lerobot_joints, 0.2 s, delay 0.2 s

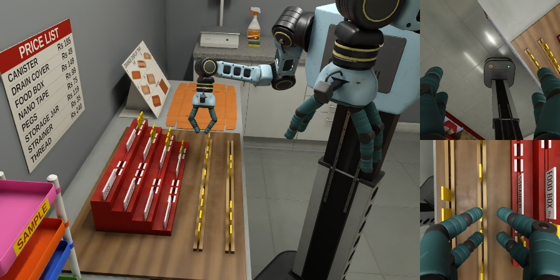R joints -38 15 50 125 59 -94 25, 248 -434 174, 30 24 -92, 64 -77 1, 16, tips 19 -16 131, 19 16 131, -19 16 131, -19 -16 131. L joints 118 24 -104 70 -66 97 -46, 539 133 492, 0 0 -100, 0 -100 0, 112, tips 19 66 131, 19 -66 131, -19 -66 131, -19 66 131. Torso joints 907. Base. Camera 1027 304 774, -64 -57 -51, -68 73 4
{"right_j1.pos": -38.3, "right_j2.pos": 14.8, "right_j3.pos": 50.0, "right_j4.pos": 124.6, "right_j5.pos": 59.3, "right_j6.pos": -93.8, "right_j7.pos": 24.7, "right_grip.pos": 15, "right_thumb_x.pos": 18.6, "right_thumb_y.pos": -16.3, "right_thumb_z.pos": 131.0, "right_index_x.pos": 18.6, "right_index_y.pos": 16.2, "right_index_z.pos": 131.2, "right_middle_x.pos": -18.6, "right_middle_y.pos": 16.2, "right_middle_z.pos": 131.0, "right_ring_x.pos": -18.6, "right_ring_y.pos": -16.4, "right_ring_z.pos": 131.0, "left_j1.pos": 118.2, "left_j2.pos": 24.4, "left_j3.pos": -103.8, "left_j4.pos": 69.9, "left_j5.pos": -65.5, "left_j6.pos": 97.4, "left_j7.pos": -46.0, "left_grip.pos": 100, "left_thumb_x.pos": 18.6, "left_thumb_y.pos": 66.1, "left_thumb_z.pos": 131.0, "left_index_x.pos": 18.6, "left_index_y.pos": -66.1, "left_index_z.pos": 131.0, "left_middle_x.pos": -18.6, "left_middle_y.pos": -66.1, "left_middle_z.pos": 131.0, "left_ring_x.pos": -18.6, "left_ring_y.pos": 66.1, "left_ring_z.pos": 131.0, "t1.pos": 906.9, "forward.pos": 0.0, "left.pos": 0.0, "turn_left.pos": 0.0}

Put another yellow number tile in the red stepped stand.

{"right_j1.pos": -49.1, "right_j2.pos": -3.9, "right_j3.pos": 39.8, "right_j4.pos": 134.9, "right_j5.pos": 48.6, "right_j6.pos": -83.9, "right_j7.pos": 19.1, "right_grip.pos": 15, "right_thumb_x.pos": 18.6, "right_thumb_y.pos": -17.1, "right_thumb_z.pos": 131.1, "right_index_x.pos": 18.6, "right_index_y.pos": 16.8, "right_index_z.pos": 131.2, "right_middle_x.pos": -18.6, "right_middle_y.pos": 17.0, "right_middle_z.pos": 130.8, "right_ring_x.pos": -18.6, "right_ring_y.pos": -17.0, "right_ring_z.pos": 130.9, "left_j1.pos": 118.2, "left_j2.pos": 24.3, "left_j3.pos": -103.8, "left_j4.pos": 69.8, "left_j5.pos": -65.5, "left_j6.pos": 97.4, "left_j7.pos": -46.1, "left_grip.pos": 100, "left_thumb_x.pos": 18.6, "left_thumb_y.pos": 66.1, "left_thumb_z.pos": 131.0, "left_index_x.pos": 18.6, "left_index_y.pos": -66.1, "left_index_z.pos": 131.1, "left_middle_x.pos": -18.6, "left_middle_y.pos": -66.1, "left_middle_z.pos": 131.0, "left_ring_x.pos": -18.6, "left_ring_y.pos": 66.1, "left_ring_z.pos": 131.0, "t1.pos": 906.5, "forward.pos": -0.2, "left.pos": 0.0, "turn_left.pos": 0.0}
